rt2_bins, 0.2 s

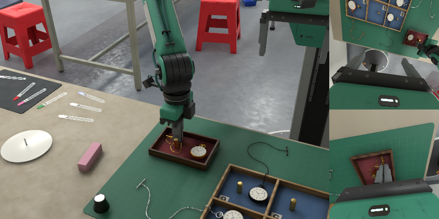R 605 -353 20, 0 0 -100, -100 5 0, 3. L 591 -96 301, 0 0 -100, 0 -100 0, 110. Camera 1329 -54 650, -75 -35 -57, -39 92 -5

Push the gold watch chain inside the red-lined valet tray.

0 128 128 128 128 128 128 255 128 128 128 128 128 128 0
